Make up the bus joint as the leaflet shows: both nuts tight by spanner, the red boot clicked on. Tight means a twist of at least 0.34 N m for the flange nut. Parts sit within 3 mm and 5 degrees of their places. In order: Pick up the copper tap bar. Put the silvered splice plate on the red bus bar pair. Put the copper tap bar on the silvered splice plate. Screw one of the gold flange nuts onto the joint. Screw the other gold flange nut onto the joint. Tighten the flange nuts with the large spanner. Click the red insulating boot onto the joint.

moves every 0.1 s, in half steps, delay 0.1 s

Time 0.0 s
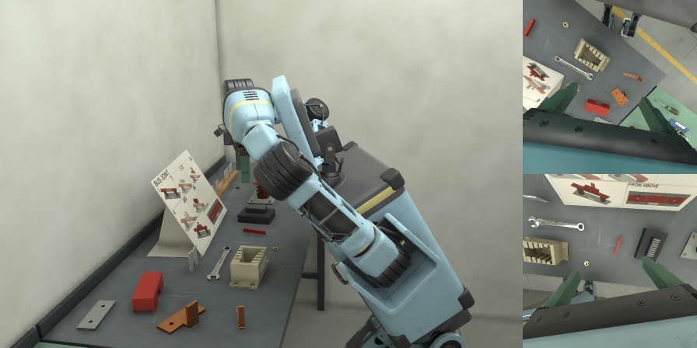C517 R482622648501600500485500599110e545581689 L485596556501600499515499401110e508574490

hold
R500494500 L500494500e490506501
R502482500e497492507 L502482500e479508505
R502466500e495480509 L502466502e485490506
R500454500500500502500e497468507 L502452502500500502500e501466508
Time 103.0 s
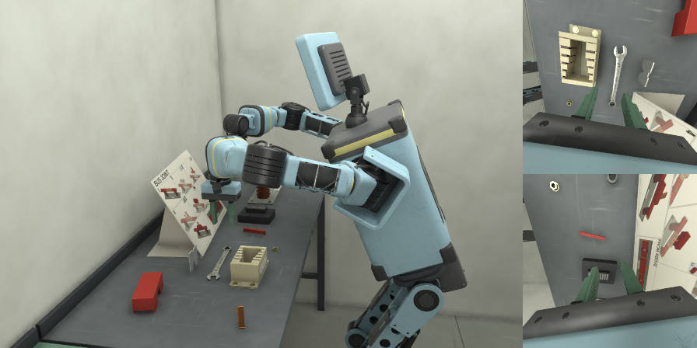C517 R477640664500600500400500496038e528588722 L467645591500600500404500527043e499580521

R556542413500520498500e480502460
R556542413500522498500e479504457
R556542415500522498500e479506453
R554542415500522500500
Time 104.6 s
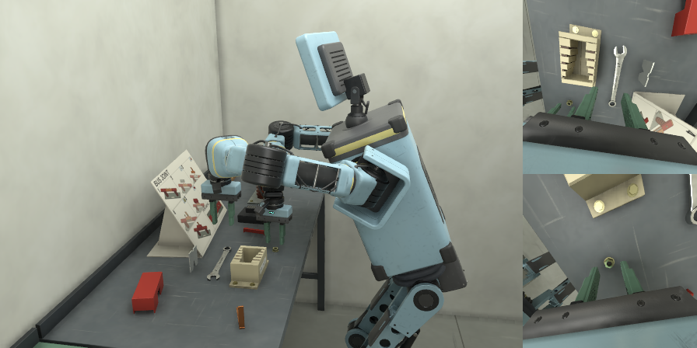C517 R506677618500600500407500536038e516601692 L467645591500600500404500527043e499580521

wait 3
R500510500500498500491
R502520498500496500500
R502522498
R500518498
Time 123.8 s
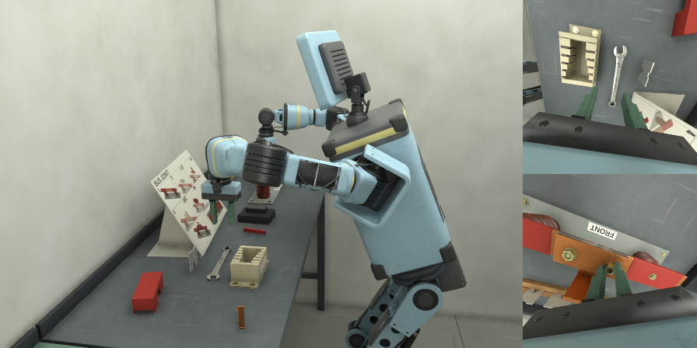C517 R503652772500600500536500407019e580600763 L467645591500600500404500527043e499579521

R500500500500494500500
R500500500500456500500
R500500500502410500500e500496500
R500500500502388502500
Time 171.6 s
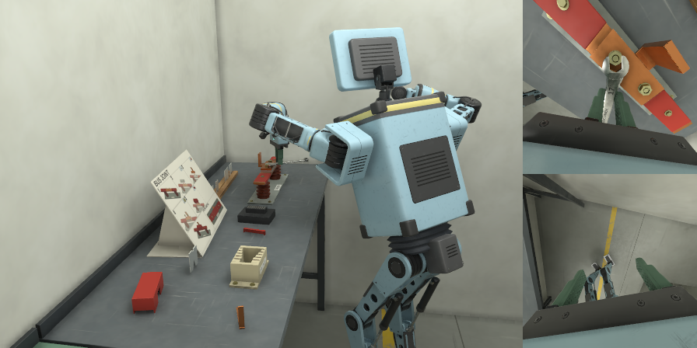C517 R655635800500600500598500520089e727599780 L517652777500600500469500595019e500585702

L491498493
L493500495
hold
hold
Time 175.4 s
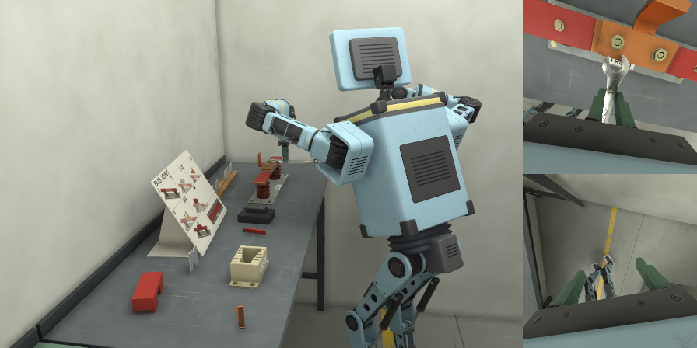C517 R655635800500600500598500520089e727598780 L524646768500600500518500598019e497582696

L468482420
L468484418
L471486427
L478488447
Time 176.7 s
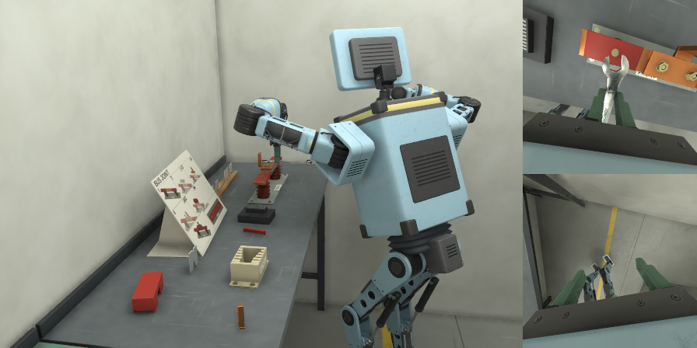C517 R653635800500600500598500521089e726598781 L514640744500600500517500599019e487581672

B506518534
B507522543
B508526551
B509530557
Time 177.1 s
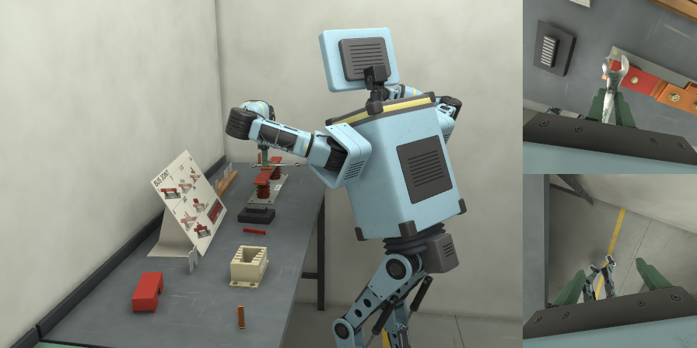C517 R631635800500600500595500531089e709598788 L498641730500600500506500600019e481580657

B510533563
B511536568
B511537572
B511538573
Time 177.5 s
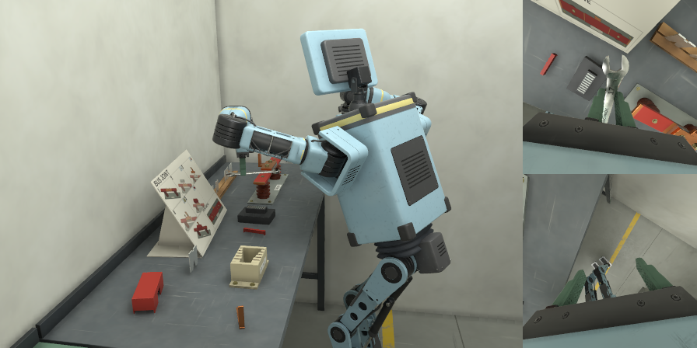C517 R592635795501600500587500549089e673598797 L476640700500600500487500599019e473581627

B510538573
B510538572
B510536570
B510534565
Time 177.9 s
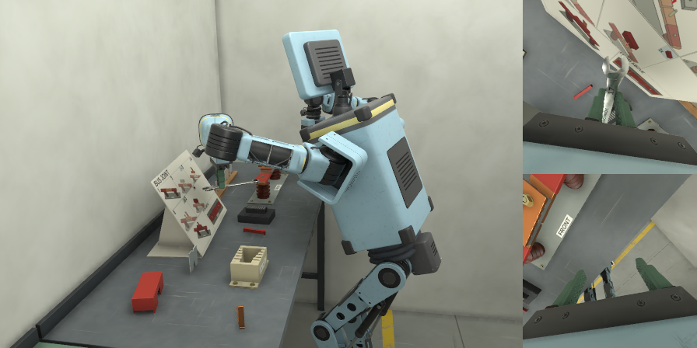C517 R551635780501600500574499567089e629598800 L458641662500600500466500594019e471581590

B510531560
B509528554
B507524546
B506519537
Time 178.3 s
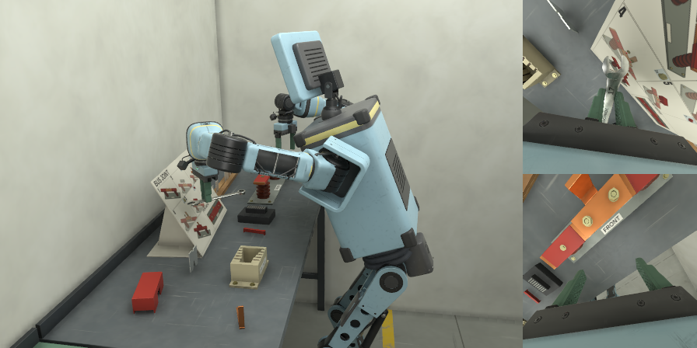C517 R521635762501600500562499579089e592598794 L449641629500600500450500587019e475581559

B505514528
B503509519
B502505509
hold
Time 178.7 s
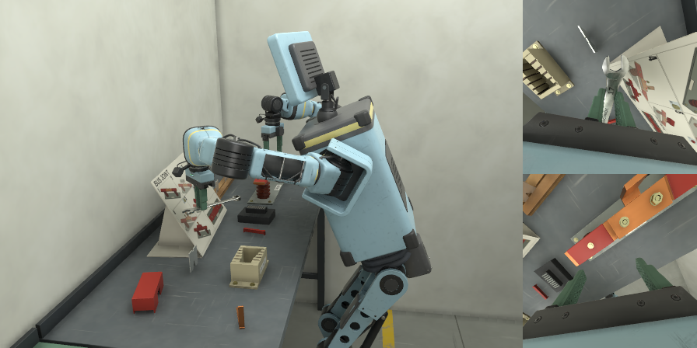C517 R509635752501600500556499583089e575598789 L448641615500600500444500583019e479581544

hold
hold
hold
hold
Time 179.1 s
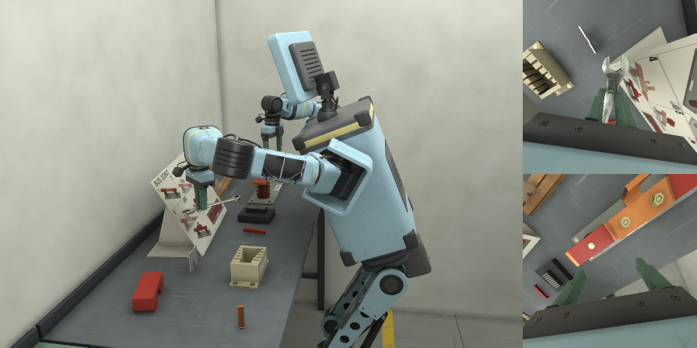C517 R509635752500600500556500583089e574598789 L448640615500600500444500583019e479580544

L508514483500486500500
L517528463500470500500
L526544444502456498500
L531552433502448498500
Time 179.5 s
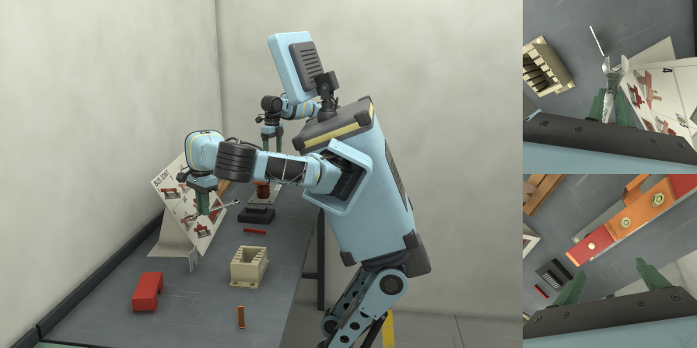C517 R509635752500600500556500583089e574598789 L450645610499600500432500574019e481582540

L532556429502440498500
L530556431502436498500
L529554437500446498500e543528447
L526552446500460500500
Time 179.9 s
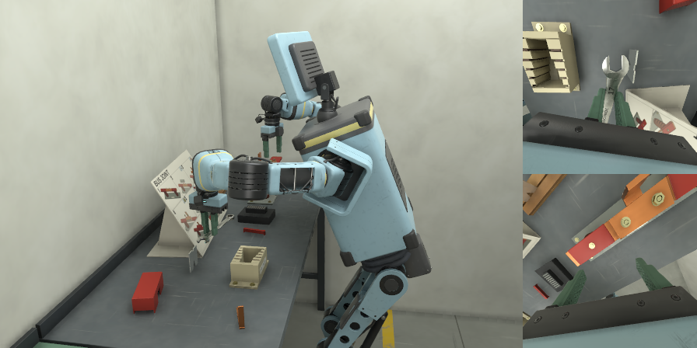C517 R509635752500600500556500583089e574598789 L456657595501600501407500537019e489589527

L517548465500472500500
L509546480500482500500
L503544492
L500542498500498500500
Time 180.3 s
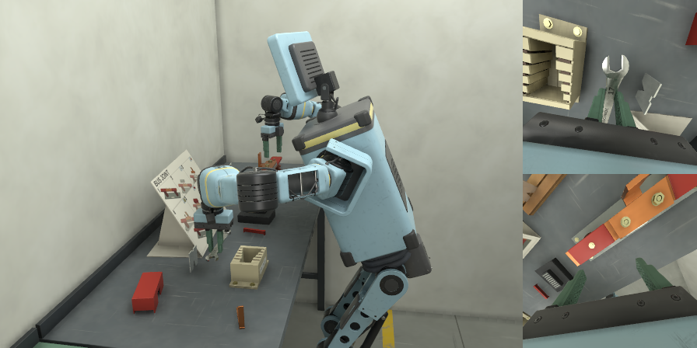C517 R509635752500600500556500583089e574598789 L460667588500600501402500520019e494595520

L500542500
L500542500
L500538500
L500532500
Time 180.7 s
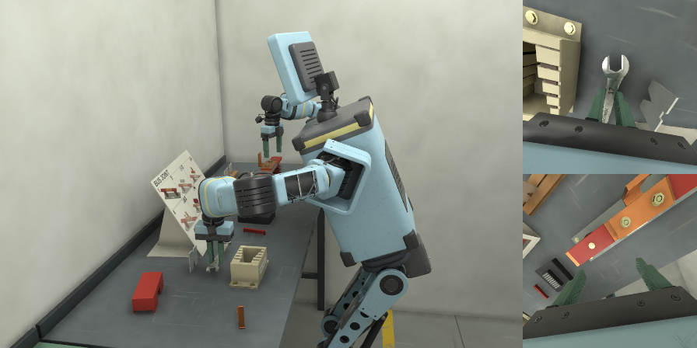C517 R509635752500600500556500583089e574598789 L459677588500600501402500519019e493598521

L500518500
hold
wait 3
L500500500
L500504500
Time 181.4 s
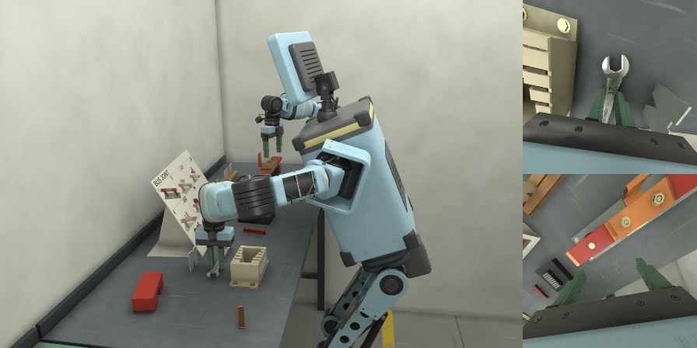C517 R509635752500600500556500583089e574598789 L459680588500600501402500519019e492600522

L500508500
L500510500
L500510500
L500510500
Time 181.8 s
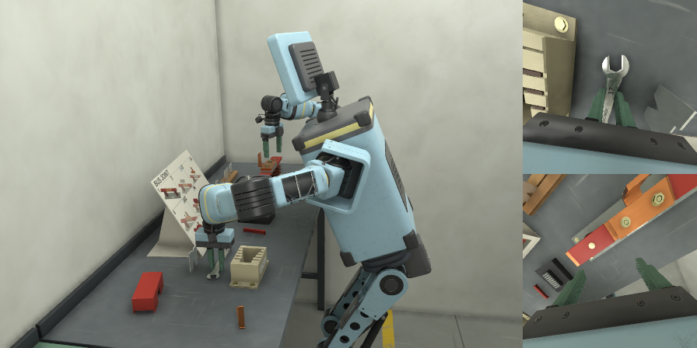C517 R509635752500600500556500583089e574598789 L459682588500600501402500519019e492600522

L500508500
L500500500
hold
hold
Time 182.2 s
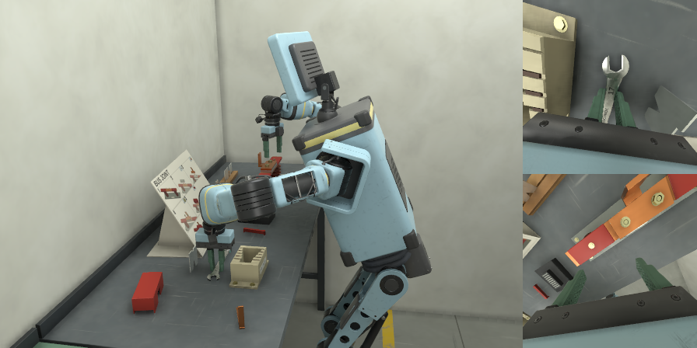C517 R509636752500600500556500583089e574598789 L460682588500600501402500519019e492600522

hold
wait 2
L500500502500500500521
hold
hold
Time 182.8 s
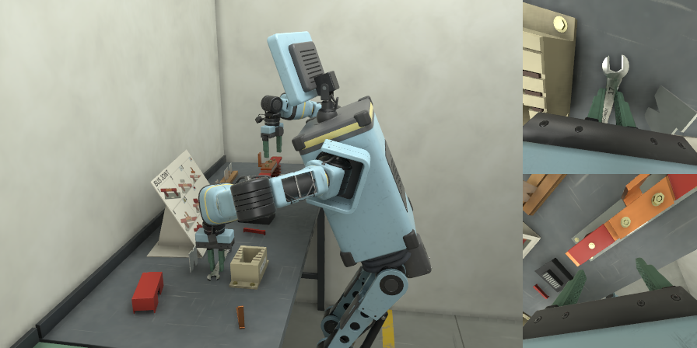C517 R509635752500600500556500583089e574598789 L459682588500600501402500519024e492600522

hold
hold
hold
L500478500
L500454500
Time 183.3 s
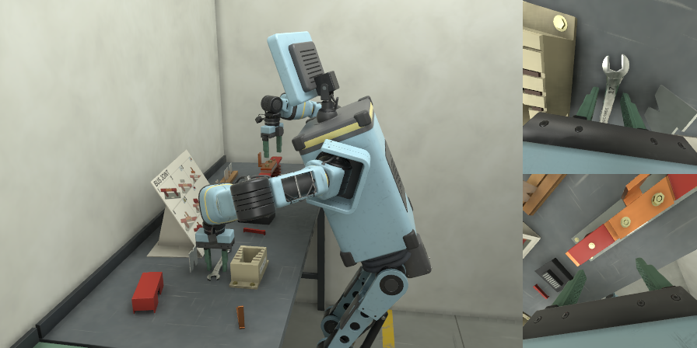C517 R509635752500600500556500583089e574598789 L460682588500600501402500519040e492600522

L500436500
L502428500
L502414498
Re500502500 L505406493500500500505e521472489
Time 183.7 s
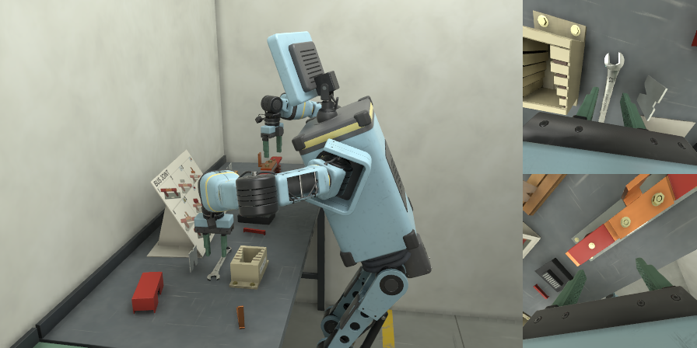C517 R509635752500600500556500583089e574598789 L460667588500600501402500519040e494597520

L526418474500498500500e541482474
L547440451500494500511
L554468429500492498500
L542490417500492498507
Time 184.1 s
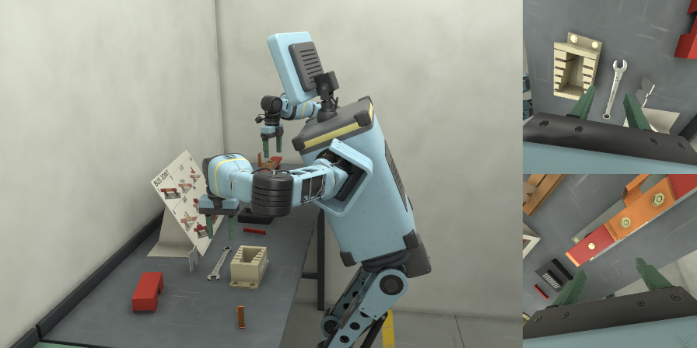C517 R509635752500600500556500583089e574599789 L466652581499600501401499517052e503595514

L503502411500492500500
L463502412500492500508
L437502416498492498500
L426502422498492498507
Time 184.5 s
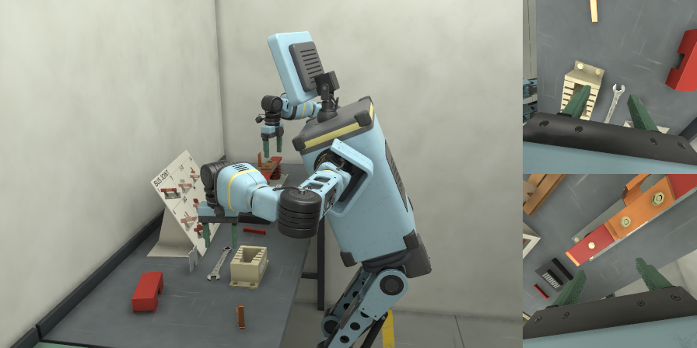C517 R509635752500600500556500583089e574599789 L465651562500600502401500511067e518604505

L421502427498492500500
L417502431498492500506
L409500447498492500500
L400500464498492502500e440466529
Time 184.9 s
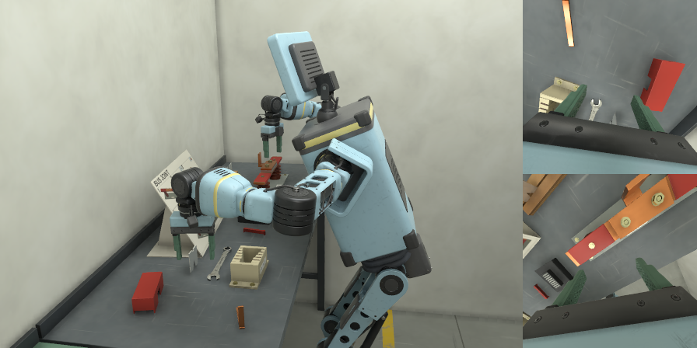C517 R509635752500600500556500583089e574599789 L448651547501600501400501505080e515603507

L394500479498492502500e429462543
L393502485498494502500e423466552
L395516489498494500500e420476560
L404528492498494502500
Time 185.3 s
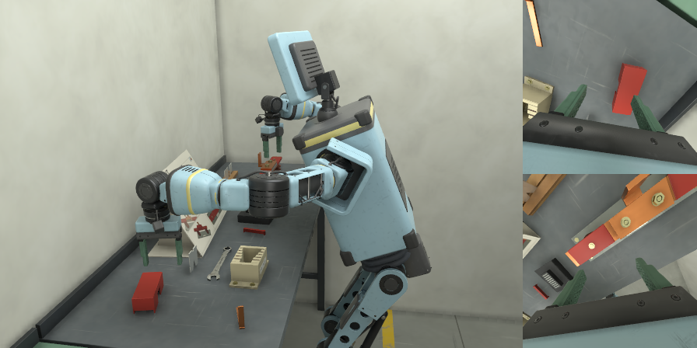C517 R509636752500600500556500583089e574598789 L426652542501600501400501500080e501596515

L437552495498496502500
L472568500
L492564501
L498546500
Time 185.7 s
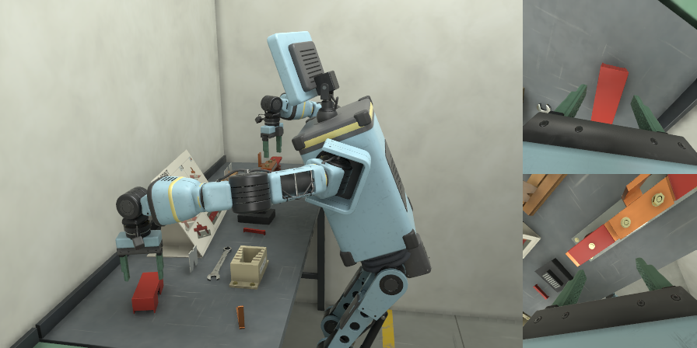C517 R509635752500600500556500583089e574599789 L415663541501600501400501498080e490597524

L498522502
L498508502
hold
L500500500
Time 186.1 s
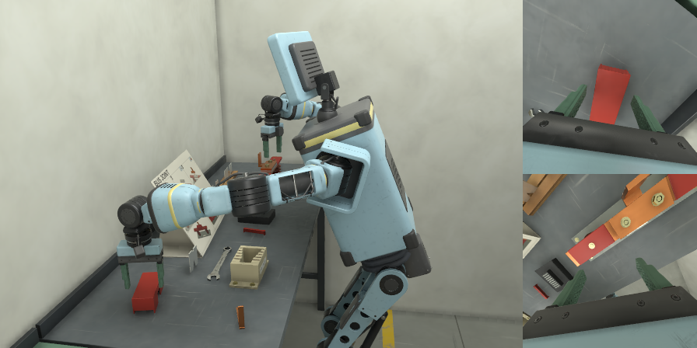C517 R509635752500600500556500583089e574598789 L415668542500600500400500498080e489599524

hold
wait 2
L500512500500498500490
L500526502
L500536502
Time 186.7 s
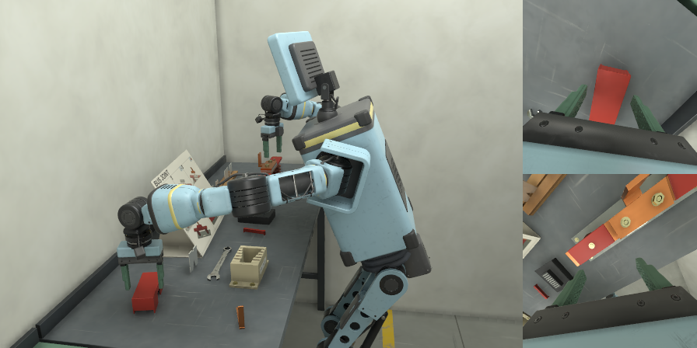C517 R509635752500600500556500583089e574599789 L415669542500600500400500497071e489599524

L500536500
L500532498
L500526500
L500524500
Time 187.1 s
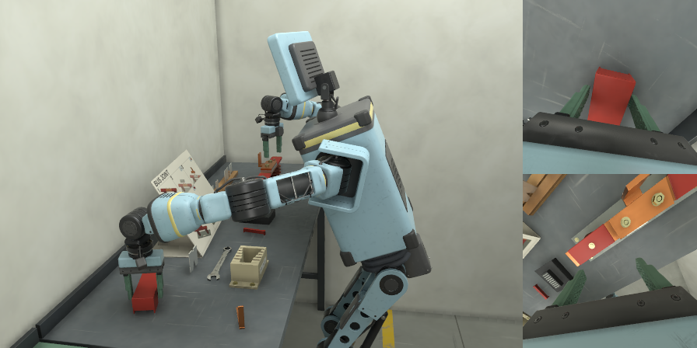C517 R509635752500600500556500583089e574599789 L415676542500600500400500497070e488602525

L500520500
L500512500
hold
L500500500
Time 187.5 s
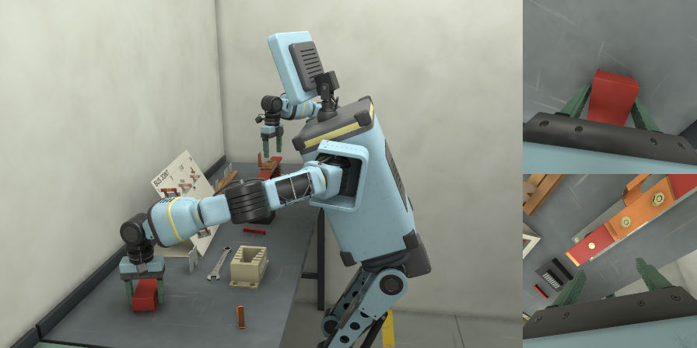C517 R509635752500600500556500583089e574599789 L415680542500600500400500497070e488604526

hold
hold
L500500500500500500478
hold
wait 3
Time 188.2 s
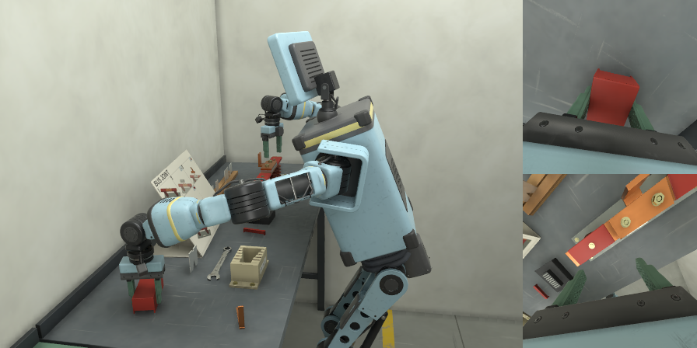C517 R509635752500600500556500583089e574599789 L415680542500600500400500497057e488604526

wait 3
L500478502
L503452506
L509434519e509468493
L519430536
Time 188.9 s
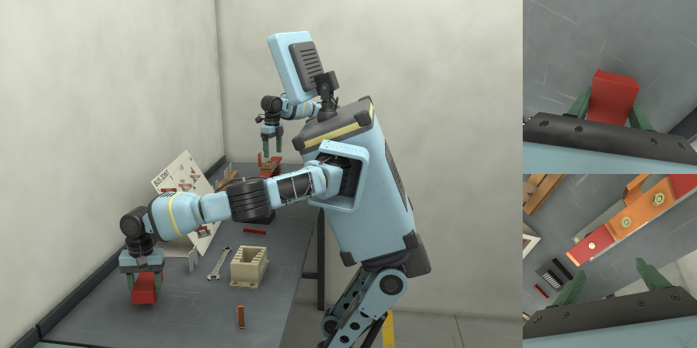C517 R509635752500600500556500583089e574599789 L415673543500600500400500497057e489602525

L528426554500504500500
L534430566500514500500
L540446579500538498500
L545464586500562498500
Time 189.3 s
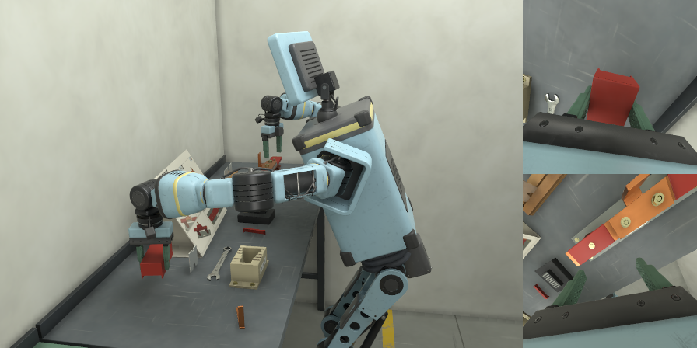C517 R509635752500600500556500583089e574599789 L421659554499600500400499505057e492596522

L548476594500574500500
L548480596502576500500e491484509
L548482596502576498500e487482520
L550482596500574498500e481484523
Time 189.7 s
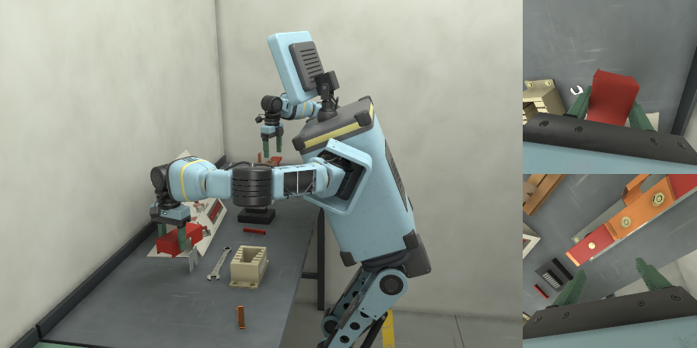C517 R509635752500600500556500583089e574598789 L432653574500600500417500556057e491593523

L550484596500574500500e479486525
L548480596502574500500e476480532
L548480596502574500500e473478538
L550482596500574500500
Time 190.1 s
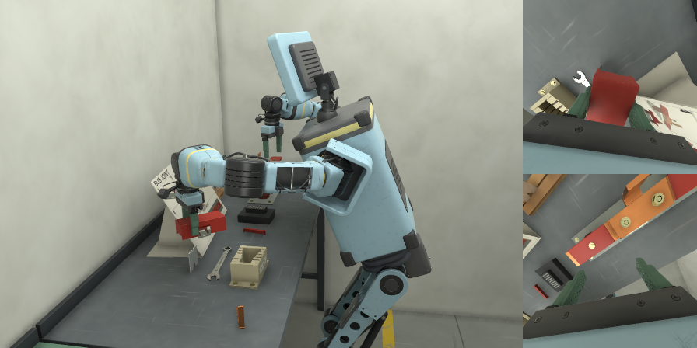C517 R509635752500600500556500583089e574599789 L443649595500600500458500591057e487589529

L550484596500576500500
L550482596500576500500
L548482596502574498500
L548482596502574498500e470476569
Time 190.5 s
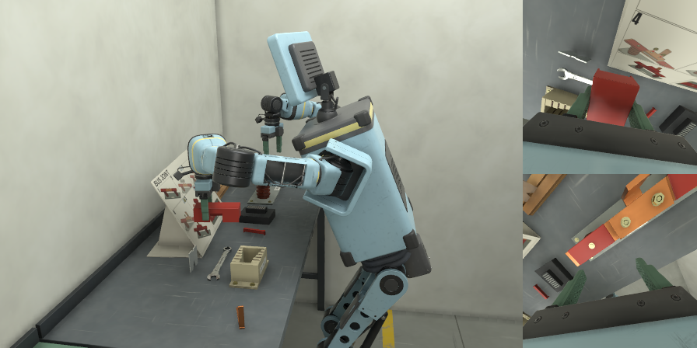C517 R509635752500600500556500583089e574599789 L454646615499600500514501599057e480585540

L550482596500574500500e471478575
L550480594500574502500e473484577
L545484584500566500500e476492572
L537486573500556498500e483490565
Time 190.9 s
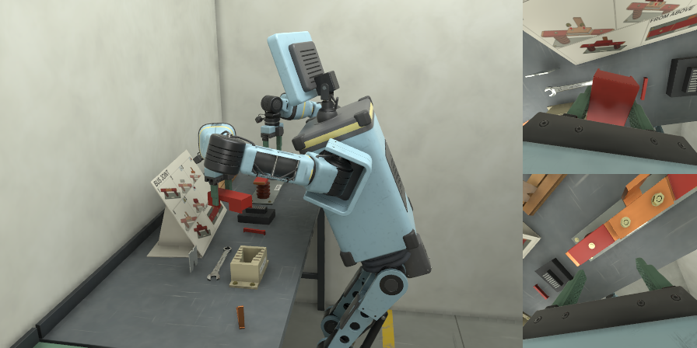C517 R509635752500600500556500583089e574599789 L464642635500600500564501577057e473581556

L528490554502542500500
L519494536502530500500
L509494519
L503498506500504500500
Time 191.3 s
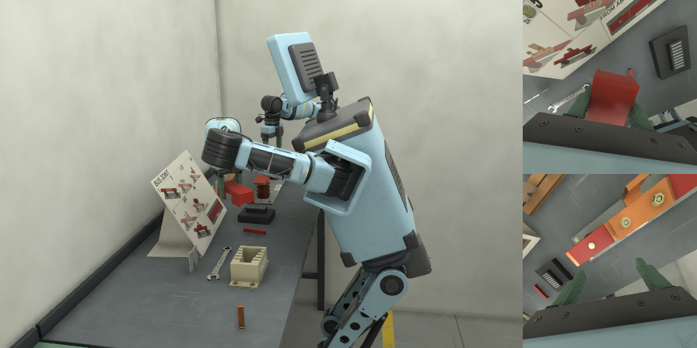C517 R509635752500600500556500583089e574599789 L470640646500600500583500556057e471580567

hold
hold
hold
B501498494
B501494484
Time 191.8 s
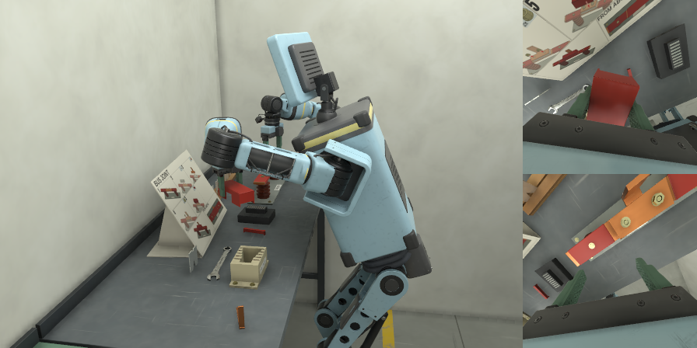C517 R509635752500600500556500583089e574599789 L470640646500600500583500556057e471580568

B502489472
B503485462
B504481452
B504478443
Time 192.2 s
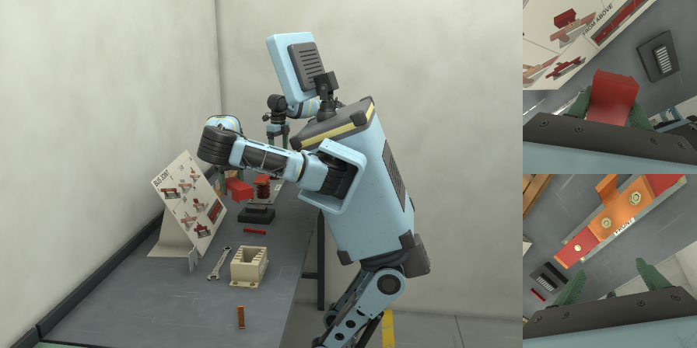C517 R517635761500600500562499579089e585599793 L471640657500600500587500549057e466580580

B504475435
B505472428
B505470424
B505469422
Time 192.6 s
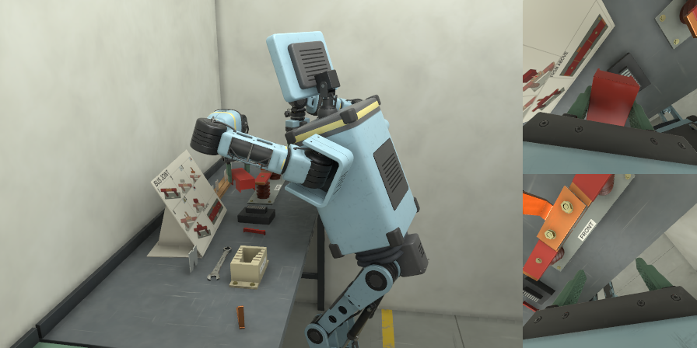C517 R542635780500600500575500566089e614599799 L476640687500600500595500532057e457580612

B505469421
B505470421
B505471423
B504471427
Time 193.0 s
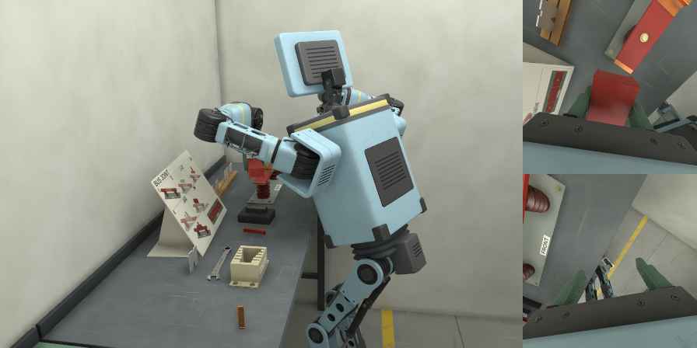C517 R577635798500600500589500546089e652599798 L492640723500600500600500509057e455579654

B504473432
B504476439
B504480448
B503484458
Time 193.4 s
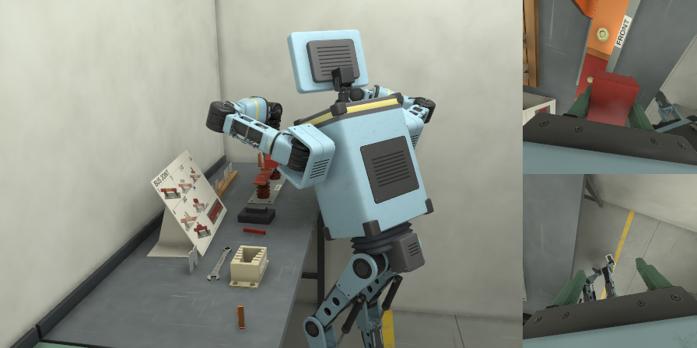C517 R611636806500600500596500527089e684599791 L512640750500600500599500489057e462579690

B503488468
B502492479
B501496490
hold
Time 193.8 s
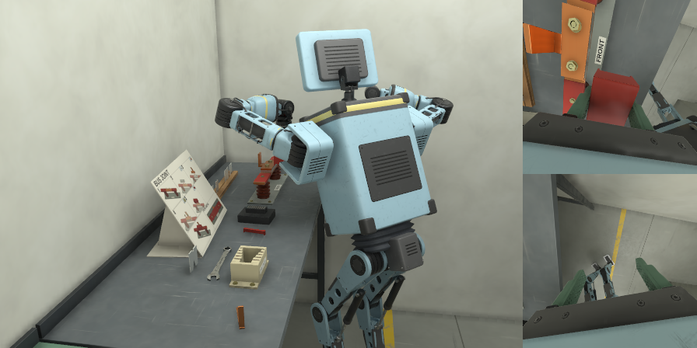C517 R627635807500600500599500517089e699599785 L523640761500600500598500479057e467579707

hold
hold
hold
hold
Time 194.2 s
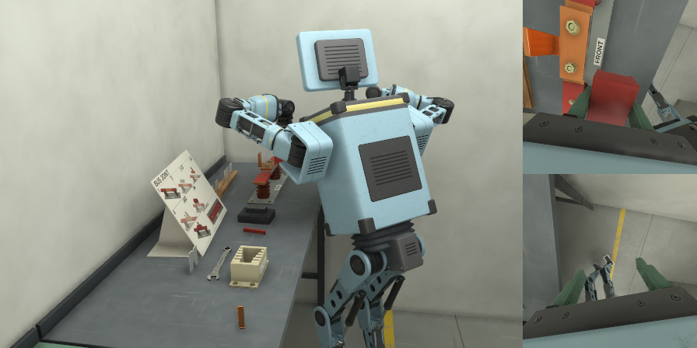C517 R627635806500600500599500517089e699599785 L523640762500600500598500478057e468580708

L507504521
L513510545
L517516562
L518518566
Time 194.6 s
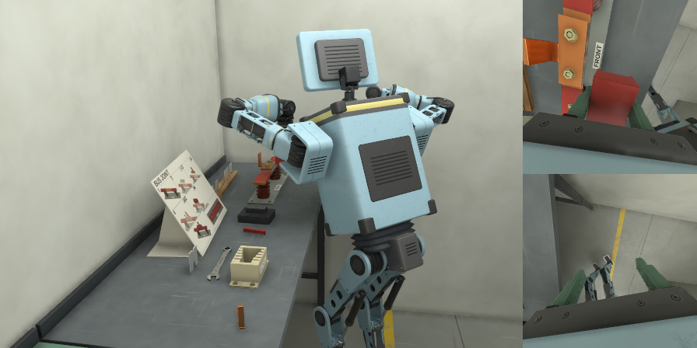C517 R627635806500600500599500517089e699599785 L525641766500600500598500478057e470580711

L514514557
L510508539
L505504519
hold
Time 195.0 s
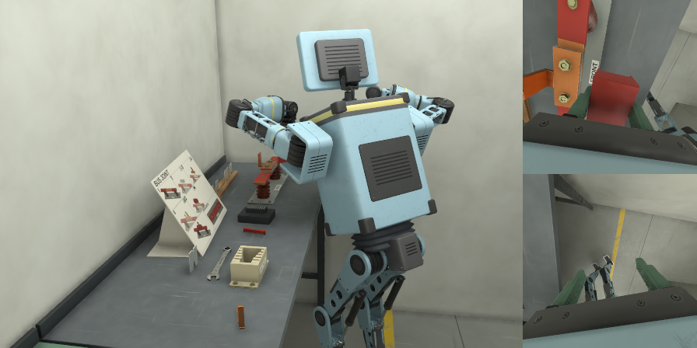C517 R628635807500600500599500517089e699599785 L528644778500600500598500478057e476583720

hold
hold
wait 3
L475498510499500504500
L451498521499500508500
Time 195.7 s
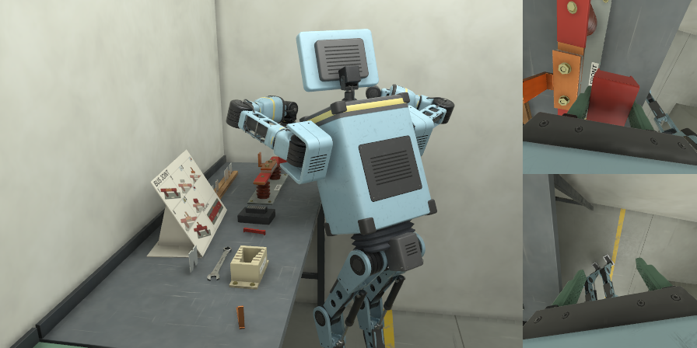C517 R628635807500600500599500517089e699599785 L528644779500600500598500478057e477583720

L435500528501500510500
L431502528501500510500
L435500526501500510500
L445500522501500510500
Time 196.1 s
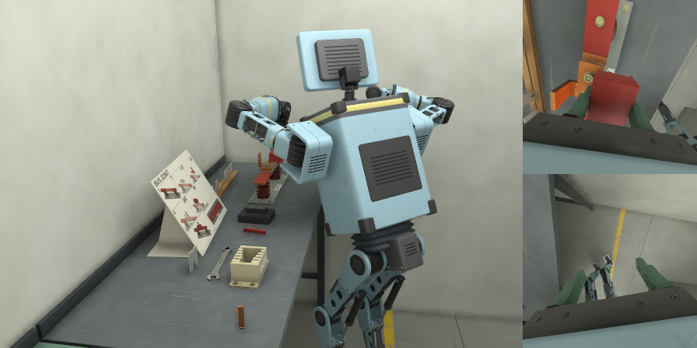C517 R628635807500600500599500517089e699599785 L516644784494600501597506478057e476584719

L466510513501500510500
L487520506501500510500
L498526502501500510500e507498505
L502524500503500510500
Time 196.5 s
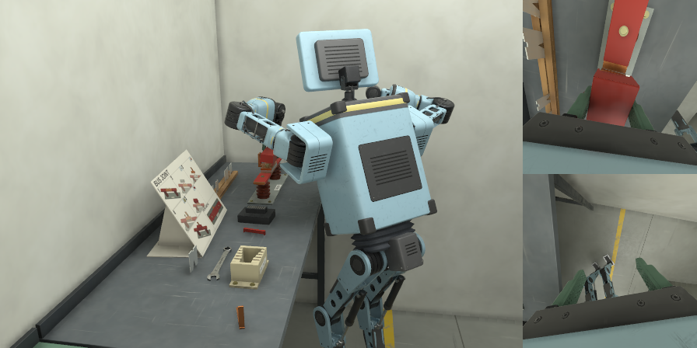C517 R628635807500600500599500517089e699599785 L508647787487599502597513478057e476585720

L502514500
hold
hold
hold
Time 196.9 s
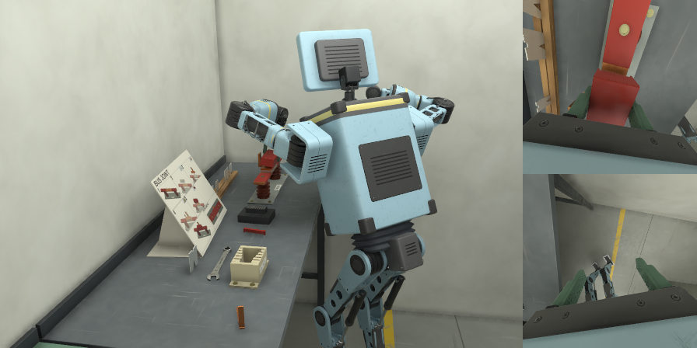C517 R628635807500600500599500517089e699599785 L508650787483598503596517478057e477584720

L498500502
hold
L496500503
L496500503
L496502503497500494500
